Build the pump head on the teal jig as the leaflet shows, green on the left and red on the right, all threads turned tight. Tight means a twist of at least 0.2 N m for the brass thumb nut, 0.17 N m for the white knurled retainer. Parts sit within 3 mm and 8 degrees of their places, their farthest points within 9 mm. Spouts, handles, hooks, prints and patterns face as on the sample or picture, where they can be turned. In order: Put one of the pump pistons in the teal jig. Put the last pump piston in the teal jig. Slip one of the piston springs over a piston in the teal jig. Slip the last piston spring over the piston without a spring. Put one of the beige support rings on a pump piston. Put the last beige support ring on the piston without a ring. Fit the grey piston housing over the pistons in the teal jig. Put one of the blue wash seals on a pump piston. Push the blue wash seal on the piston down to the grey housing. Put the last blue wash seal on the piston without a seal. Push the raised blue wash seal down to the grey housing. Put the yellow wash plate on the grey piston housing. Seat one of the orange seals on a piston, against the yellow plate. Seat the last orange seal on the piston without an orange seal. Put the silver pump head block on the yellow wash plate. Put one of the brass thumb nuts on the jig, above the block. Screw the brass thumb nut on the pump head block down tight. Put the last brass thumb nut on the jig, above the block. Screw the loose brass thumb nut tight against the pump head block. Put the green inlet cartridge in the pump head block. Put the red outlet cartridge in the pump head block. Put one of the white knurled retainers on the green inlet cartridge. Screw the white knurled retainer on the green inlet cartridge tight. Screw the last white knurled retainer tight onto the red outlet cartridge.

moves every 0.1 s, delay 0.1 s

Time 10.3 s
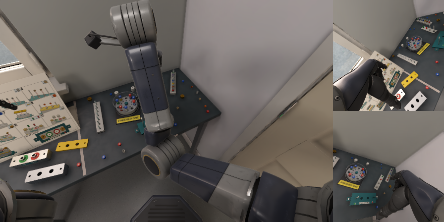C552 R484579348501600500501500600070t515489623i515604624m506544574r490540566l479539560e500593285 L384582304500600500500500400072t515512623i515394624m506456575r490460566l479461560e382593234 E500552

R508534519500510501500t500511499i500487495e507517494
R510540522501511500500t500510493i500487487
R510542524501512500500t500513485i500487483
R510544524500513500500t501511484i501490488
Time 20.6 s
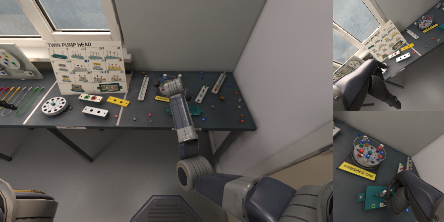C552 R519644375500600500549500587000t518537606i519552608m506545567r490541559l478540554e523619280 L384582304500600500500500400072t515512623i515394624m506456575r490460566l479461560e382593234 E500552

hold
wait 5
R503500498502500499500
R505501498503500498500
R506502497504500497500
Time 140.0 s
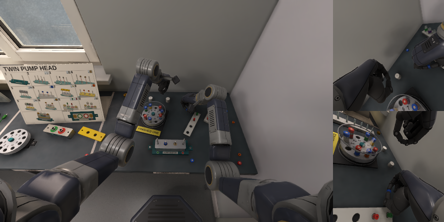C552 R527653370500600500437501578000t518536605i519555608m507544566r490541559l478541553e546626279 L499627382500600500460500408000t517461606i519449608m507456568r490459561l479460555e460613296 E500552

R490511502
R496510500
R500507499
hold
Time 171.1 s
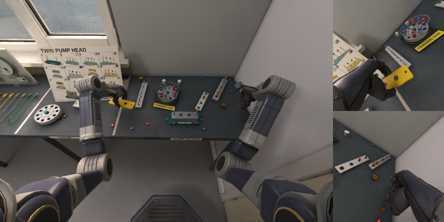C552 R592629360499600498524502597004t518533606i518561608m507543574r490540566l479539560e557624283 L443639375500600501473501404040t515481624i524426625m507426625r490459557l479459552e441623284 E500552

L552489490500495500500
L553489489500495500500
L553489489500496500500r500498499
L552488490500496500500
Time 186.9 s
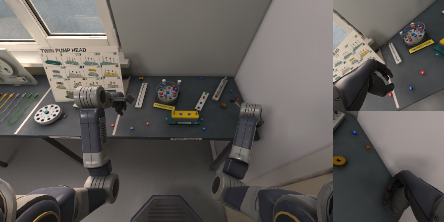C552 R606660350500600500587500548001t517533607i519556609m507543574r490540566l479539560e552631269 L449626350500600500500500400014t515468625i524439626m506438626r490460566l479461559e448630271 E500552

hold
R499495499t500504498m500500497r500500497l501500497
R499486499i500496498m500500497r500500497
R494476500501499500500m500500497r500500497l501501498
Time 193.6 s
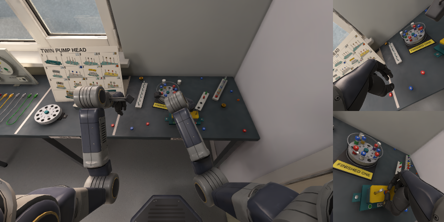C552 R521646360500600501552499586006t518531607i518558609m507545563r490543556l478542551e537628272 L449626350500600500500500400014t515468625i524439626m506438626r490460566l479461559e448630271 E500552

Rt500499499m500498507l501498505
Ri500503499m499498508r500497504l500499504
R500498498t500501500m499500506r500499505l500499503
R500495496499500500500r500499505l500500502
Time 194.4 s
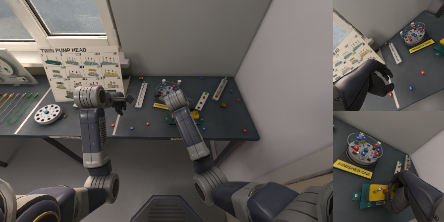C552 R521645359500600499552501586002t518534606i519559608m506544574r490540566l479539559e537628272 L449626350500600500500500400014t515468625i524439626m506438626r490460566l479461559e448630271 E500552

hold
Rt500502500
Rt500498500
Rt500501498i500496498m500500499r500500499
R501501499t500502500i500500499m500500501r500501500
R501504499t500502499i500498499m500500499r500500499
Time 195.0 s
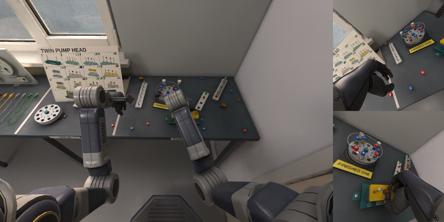C552 R521645359500600499552501586000t518536605i519555607m506543574r490540566l479539559e537628272 L449626350500600500500500400014t515468625i524439626m506438626r490460566l479461559e448630271 E500552

R501507499t501505498i501496498m500500497r500500497l500501498
R500508499t500506497i501494497r500500497l501500497
R500508498t500499501i500501501m500500502r500500501l500500501
R500510498t500501501i500500501m500500501r500500501l500500501
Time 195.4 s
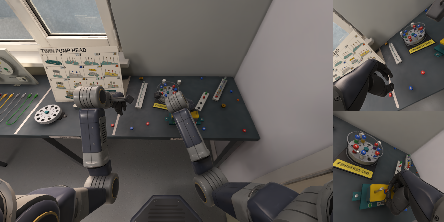C552 R521647360500600500552500586000t518538604i519554606m506543572r490540564l479539557e538628272 L449626350500600500500500400014t515468625i524439626m506438626r490460566l479461559e448630271 E500552

R500511498t500502500i500498500m500500497r500501498l500501498
Rm500500497r500500497
Rt501503499i500497500m500500497r500500497
Rt501503500m500500497r500500497l501501498
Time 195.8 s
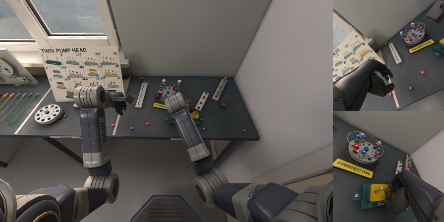C552 R521647360500600500552500586000t517538604i519554605m506543570r490540562l479540556e538628272 L449626350500600500500500400014t515468625i524439626m506438626r490460566l479461559e448630271 E500552

Rt501504500l501501498
R500500500500500500500m500500497r500500497l500501498
Rm500500497r500501497l500500498
Ri501496500m500500497l500500498
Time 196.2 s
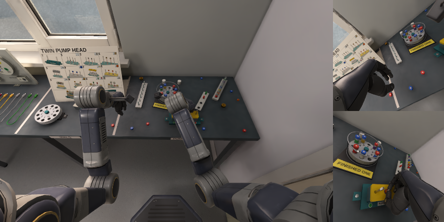C552 R521647360500600500552500586000t517538605i519554606m506543566r490541559l479541553e538628272 L449626350500600500500500400014t515468625i524439626m506438626r490460566l479461559e448630271 E500552

hold
R500499499500500500500t502505498i501496499m500501498r499501498l500501499
hold
hold
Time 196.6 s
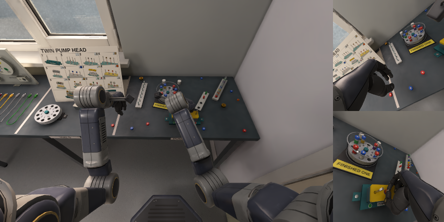C552 R521647360500600501552500586000t517538605i520553607m506544563r490542556l478542551e538628271 L449626350500600500500500400014t515468625i524439626m506438626r490460566l479461559e448630271 E500552

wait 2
R500499499
hold
Rt501506498i500495498m500501500r500501500
hold
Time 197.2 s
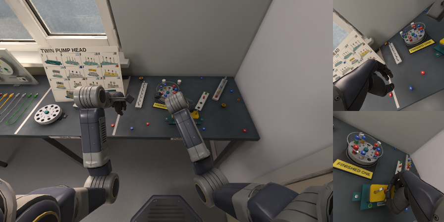C552 R521646360500600501552500586000t517539606i519553607m506545563r490543556l478542551e538628271 L449626350500600500500500400014t515468625i524439626m506438626r490460566l479461559e448630271 E500552

Rt501503498i500497498
Rt500500499i500499499m500499500r500499500
Rt500498500i501501500
Rt500497500i500503500
Rt500496500i500504500
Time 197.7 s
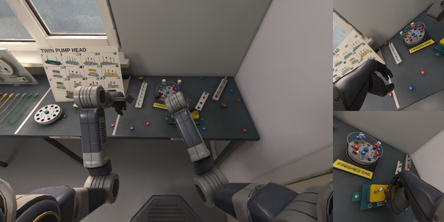C552 R521647360500600501552500586000t517536606i519555607m506544563r490542556l478542551e538628271 L449626350500600500500500400014t515468625i524439626m506438626r490460566l479461559e448630271 E500552

R501500499t501495501i500506500m500500502r500500501l500499501
Rt500498500i499505500m500499506r500499504l500500503
Rt500499500m500500507l500499504
R500498499m500500506r500499507
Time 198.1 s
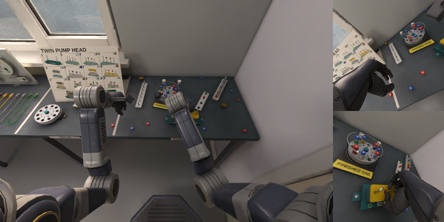C552 R521647360500600501552500586004t518533606i518561607m506543568r490541560l478541554e538628271 L449626350500600500500500400014t515468625i524439626m506438626r490460566l479461559e448630271 E500552

R500495498499500500500t500500501m500500505l501497504
R501488498m500500502r500500504l501498503
R505477499499500499500m500500502r500500502l501499503
R510470502499499499500t500495500i499504500m500500502
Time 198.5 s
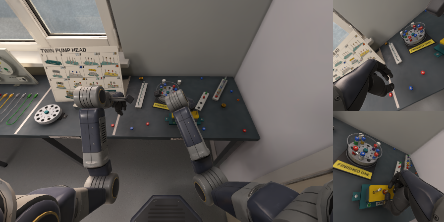C552 R521643359500600499552501586005t517533607i518561607m506543572r490540565l479539558e537628272 L449626350500600500500500400014t515468625i524439626m506438626r490460566l479461559e448630271 E500552

R518472506500497499500r500500501
R525479509500496499500l500500501
R530489511499495498500t500499500
R533497513499494498500
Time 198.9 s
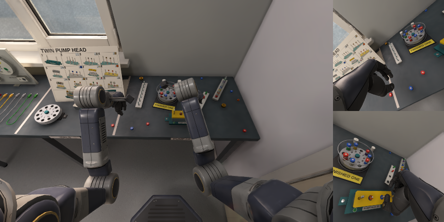C552 R532632363502600498547500588011t517528606i518565607m507543574r490540566l479539559e538625279 L449626350500600500500500400014t515468625i524439626m506438626r490460566l479461559e448630271 E500552

R537504513500494497500
R540507514500494497500
R543509516499493497500
R545510517500492497500
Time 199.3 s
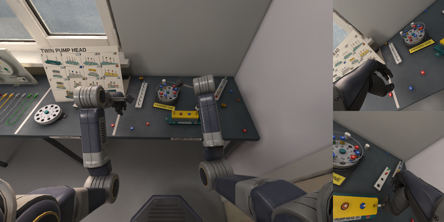C552 R549635370507600497538500593011t517528606i517565607m507543574r490540566l479539560e543625281 L449626350500600500500500400014t515468625i524439626m506438626r490460566l479461559e448630271 E500552

R546510517500492497500
R546509517500493497500
R546509517500493497500
R546509517500492497500
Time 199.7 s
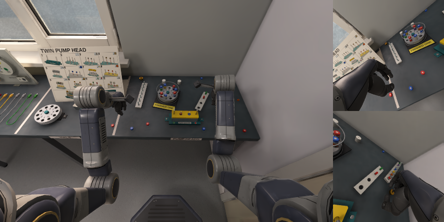C552 R569640378511599497527500596011t517528606i517565607m507543574r490540566l479539560e550623285 L449626350500600500500500400014t515468625i524439626m506438626r490460566l479461559e448630270 E500552

R546509517500492497500
R546509517500493497500
R546509517499493496500
R545509517499492496500
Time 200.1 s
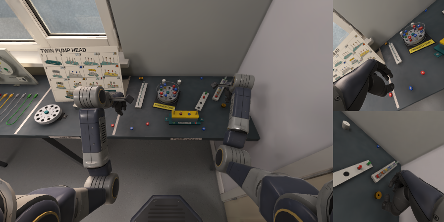C552 R590644386516599497516500599011t517528606i517565607m507543574r490540566l479539560e558618291 L449626350500600500500500400014t515468625i524439626m506438626r490460566l479461559e448630270 E500552

R545509517500492497500
R543509515500493497500
R537509513500494497500
R528509510501495498500
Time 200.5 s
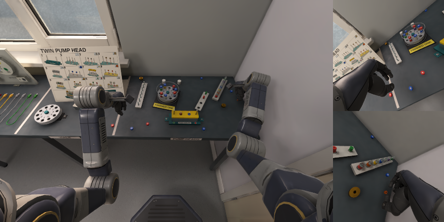C552 R608649393520598498505501600011t517528606i517565607m507543574r490540566l479539560e568610298 L449626350500600500500500400014t515468625i524439626m506438626r490460566l479461559e447630270 E500552

R515511506
R505510502500499499500
R500505499
hold
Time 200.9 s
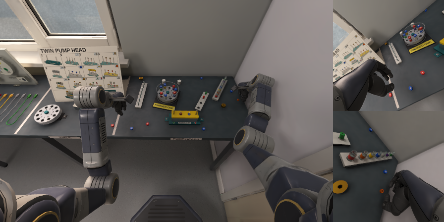C552 R613653395522598498502501600011t517528606i517565607m507543574r490540566l479539560e571607299 L449626350500600500500500400014t515468625i524439626m506438626r490460566l479461559e448630270 E500552

hold
R499499499
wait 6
R499499499
hold
hold
hold
R499498498
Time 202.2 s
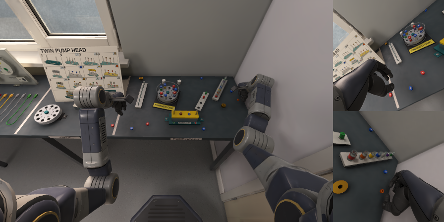C552 R613653395522598498502501600011t517528606i517565607m507543574r490540566l479539560e571607299 L449626350500600500500500400014t515468625i524439626m506438626r490460566l479461559e448630270 E500552

hold
R499499499
hold
hold
R499507500501500501500
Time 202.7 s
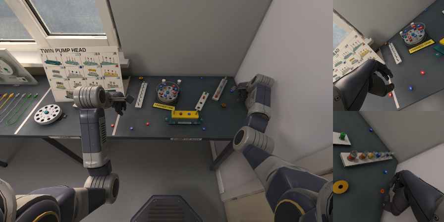C552 R613653395522598498502501600011t517528606i517565607m507543574r490540566l479539560e571607299 L449626350500600500500500400014t515468625i524439626m506438626r490460566l479461559e448630270 E500552

R499514501
R499516500
R499513500501500500500
R499508499
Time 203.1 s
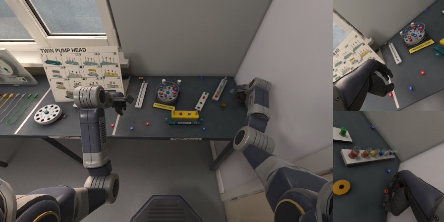C552 R612659395521598499502500600011t517528606i517565607m507543574r490540566l479539560e571607299 L449626350500600500500500400014t515468625i524439626m506438626r490460566l479461559e448630270 E500552

R500502498
hold
Rt500504500i500496500
Rt500505500
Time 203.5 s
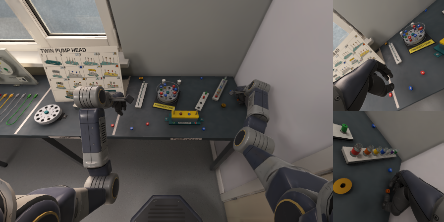C552 R612660395521598500502500600010t517529606i518564607m507543574r490540566l479539560e571608299 L449626350500600500500500400014t515468625i524439626m506438626r490460566l479461559e448630270 E500552

Ri501495500
Ri501495500
Rt500502500i501495500
Ri500495500
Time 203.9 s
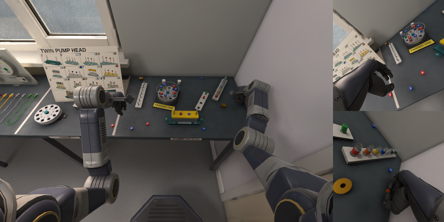C552 R612660395521598500502500600002t517534607i519558608m507543574r490540566l479539560e571608299 L449626350500600500500500400014t515468625i524439626m506438626r490460566l479461559e448630270 E500552

Rt500502500i500495500
Rt500499499i500499499
Rt501502498i501498498m500500498r500500498l500500499
Rm500500497r500500497l501500497
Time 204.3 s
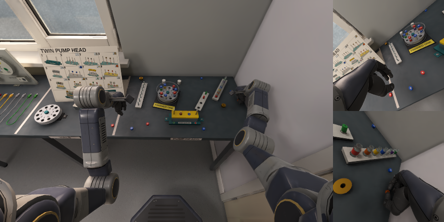C552 R612660395521598500502500600002t518533606i519556607m507543574r490540566l479539559e571608299 L449626350500600500500500400014t515468625i524439626m506438626r490460566l479461559e448630270 E500552

R499497499t500504499i500497499m500500497
R498489499m500500497r500500497l501501497
R496481498m500500497r500500497
R489475494500498500500i501496498m500500497l500500498
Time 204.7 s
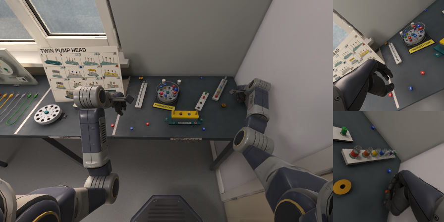C552 R612657395521598500502500600001t518534606i518556608m507544570r490540562l479540556e571608299 L449626350500600500500500400014t515468625i524439626m506438626r490460566l479461559e447630270 E500552

R479475489500496500500m500500497r500501497l500500498
R469479485500494500500
R462485482500493500500m500501498l500501499
R457487481500492500500
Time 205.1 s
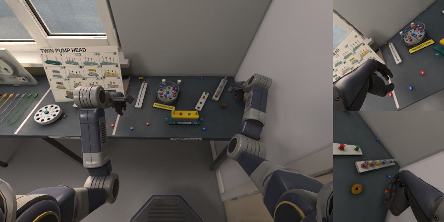C552 R602648391521598502495499600001t517534607i519556608m507544567r490541559l479540554e567613295 L449626350500600500500500400014t515468625i524439626m506438626r490460566l479461559e448630270 E500552

R454487479500491500500
R453486478499491500500
R452486478499491500500
R452486479500491501500
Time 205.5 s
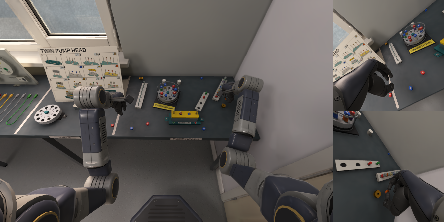C552 R579641381521598505481499598002t517534607i519556608m507545566r490541559l479540553e558622286 L449626350500600500500500400014t515468625i524439626m506438626r490460566l479461559e448630270 E500552

R453487479500492501500
R454487478499492500500
R453486478499491500500
R453486479499491500500
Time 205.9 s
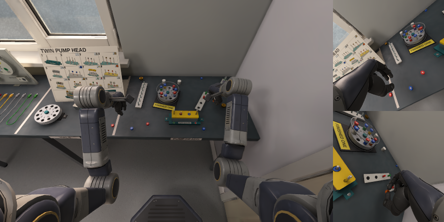C552 R559636372520598507468499595002t517534607i519556608m507545566r490541559l479540553e553626280 L449626350500600500500500400014t515468625i524439626m506438626r490460566l479461559e448630271 E500552

R453487479500491500500
R453488478500491501500
R455492479499491501500
R464505483499493500500
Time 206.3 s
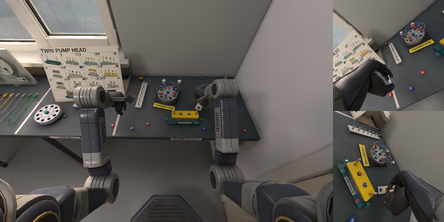C552 R539631363519598510456499590002t517534607i519556608m507545566r490541559l479540553e550628276 L449626350500600500500500400014t515468625i524439626m506438626r490460566l479461559e448630271 E500552

R475519488500495500500
R488522493
R496517497
R500509499
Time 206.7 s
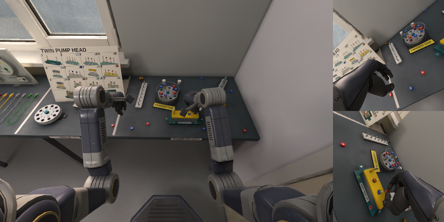C552 R532639360518598510452500588002t517534607i519556608m507545566r490541559l479540553e549630270 L449626350500600500500500400014t515468625i524439626m506438626r490460566l479461559e448630271 E500552

hold
hold
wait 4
R500500500
hold
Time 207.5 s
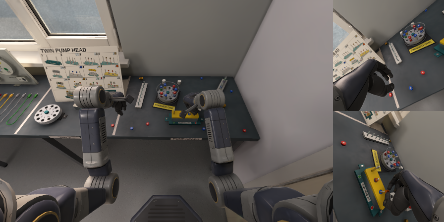C552 R532640360518598510452500588002t517534607i519556608m507545566r490541559l479540553e549630269 L449626350500600500500500400014t515468625i524439626m506438626r490460566l479461559e448630271 E500552

hold
R501499499
hold
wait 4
R498503499
